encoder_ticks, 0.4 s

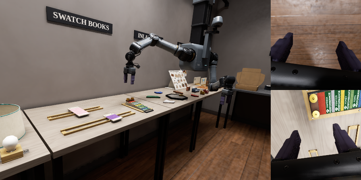R joints 53 130 -95 76 -61 30 120, -47 -800 201, -1 0 -100, 98 22 -1, 70. L joints 14 -6 -44 100 12 -115 33, 390 -44 60, 0 0 -100, 0 100 0, 94. Torso joints 403. Base. Camera 983 -1433 382, -81 55 -20, 55 83 6
2654,3526,969,2911,1349,2385,3414,70,2203,1976,1551,3191,2179,739,2428,94,403,0,0,2048

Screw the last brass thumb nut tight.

2632,3536,997,2909,1329,2403,3405,70,2203,1976,1551,3191,2179,739,2427,94,403,0,0,2048
